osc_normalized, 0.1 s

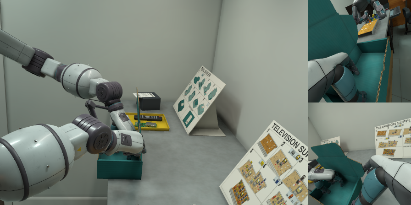R 644 -180 959, 2 72 -69, 100 -4 -1, 84, tips 21 -14 152, 21 127 154, 8 54 93. L 679 26 842, -2 -2 -100, -57 82 -1, 37, tips 21 -19 153, 21 -98 154, 9 -54 91. Base. Camera 461 -1100 1439, 27 91 -31, 96 -26 8

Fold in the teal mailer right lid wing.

[-0.050, 0.028, -0.011, 0.023, -0.001, -0.028, -0.44, 0.000, 0.000, 0.000, 0.000, 0.000, 0.000, 0.000, 0.000, 0.000, 0.000, 0.000, 0.000, 0.000, 0.000, 0.000, 0.37, 0.000, 0.000, 0.000, 0.000, 0.000, 0.000, 0.000, 0.000, 0.000, 0.000, 0.000, 0.000]
